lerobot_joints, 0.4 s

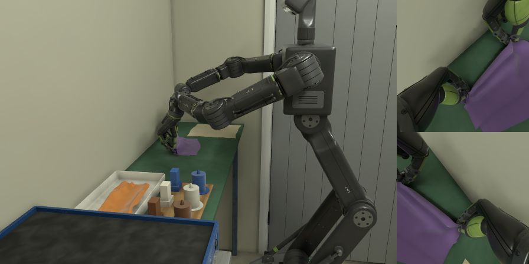R joints 82 33 -104 66 84 -50 20, 603 -211 30, -25 -7 -97, 92 28 -26, 0, tips 11 37 126, 23 47 124, 7 52 127, -10 43 56, -22 42 51. L joints 62 3 -69 62 40 -77 50, 566 -32 29, -25 1 -97, -96 8 25, 0, tips 15 -42 125, 25 -50 125, 6 -50 126, -10 -43 56, -22 -42 51. Torso joints 479. Base. Camera 165 1433 532, 18 -94 -28, -98 -18 -2
{"right_j1.pos": 82.0, "right_j2.pos": 32.9, "right_j3.pos": -103.8, "right_j4.pos": 65.6, "right_j5.pos": 83.7, "right_j6.pos": -49.7, "right_j7.pos": 20.4, "right_grip.pos": 0, "right_thumb_x.pos": 11.0, "right_thumb_y.pos": 37.3, "right_thumb_z.pos": 125.6, "right_index_x.pos": 22.6, "right_index_y.pos": 47.2, "right_index_z.pos": 124.0, "right_middle_x.pos": 7.0, "right_middle_y.pos": 51.8, "right_middle_z.pos": 127.4, "right_ring_x.pos": -10.1, "right_ring_y.pos": 42.9, "right_ring_z.pos": 55.9, "right_little_x.pos": -21.9, "right_little_y.pos": 41.9, "right_little_z.pos": 50.9, "left_j1.pos": 62.0, "left_j2.pos": 2.8, "left_j3.pos": -68.7, "left_j4.pos": 62.3, "left_j5.pos": 39.6, "left_j6.pos": -77.4, "left_j7.pos": 50.2, "left_grip.pos": 0, "left_thumb_x.pos": 15.2, "left_thumb_y.pos": -42.0, "left_thumb_z.pos": 124.6, "left_index_x.pos": 24.6, "left_index_y.pos": -49.8, "left_index_z.pos": 125.1, "left_middle_x.pos": 6.5, "left_middle_y.pos": -50.3, "left_middle_z.pos": 126.3, "left_ring_x.pos": -10.0, "left_ring_y.pos": -43.3, "left_ring_z.pos": 55.7, "left_little_x.pos": -22.0, "left_little_y.pos": -41.9, "left_little_z.pos": 50.7, "t1.pos": 478.9, "forward.pos": 0.0, "left.pos": 0.0, "turn_left.pos": 0.0}

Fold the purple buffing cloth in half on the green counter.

{"right_j1.pos": 81.9, "right_j2.pos": 32.6, "right_j3.pos": -103.5, "right_j4.pos": 64.7, "right_j5.pos": 83.9, "right_j6.pos": -49.5, "right_j7.pos": 19.5, "right_grip.pos": 0, "right_thumb_x.pos": 20.2, "right_thumb_y.pos": 81.5, "right_thumb_z.pos": 101.8, "right_index_x.pos": 17.9, "right_index_y.pos": 32.4, "right_index_z.pos": 115.6, "right_middle_x.pos": 3.6, "right_middle_y.pos": 28.6, "right_middle_z.pos": 112.5, "right_ring_x.pos": -10.2, "right_ring_y.pos": 43.2, "right_ring_z.pos": 55.8, "right_little_x.pos": -21.5, "right_little_y.pos": 41.9, "right_little_z.pos": 50.8, "left_j1.pos": 61.9, "left_j2.pos": 3.0, "left_j3.pos": -68.6, "left_j4.pos": 62.7, "left_j5.pos": 39.6, "left_j6.pos": -77.3, "left_j7.pos": 50.4, "left_grip.pos": 0, "left_thumb_x.pos": 20.2, "left_thumb_y.pos": -81.0, "left_thumb_z.pos": 102.2, "left_index_x.pos": 18.0, "left_index_y.pos": -31.9, "left_index_z.pos": 115.6, "left_middle_x.pos": 3.7, "left_middle_y.pos": -30.4, "left_middle_z.pos": 113.5, "left_ring_x.pos": -10.2, "left_ring_y.pos": -43.5, "left_ring_z.pos": 55.6, "left_little_x.pos": -21.6, "left_little_y.pos": -41.9, "left_little_z.pos": 50.6, "t1.pos": 478.9, "forward.pos": -0.1, "left.pos": 0.1, "turn_left.pos": 0.0}
